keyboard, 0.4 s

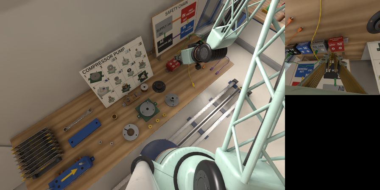R 250 719 607, -19 79 58, -95 0 -32, 12. Base. Camera 840, 0 92 40, 100 0 0

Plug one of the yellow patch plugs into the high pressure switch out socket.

> f7 w1 x12
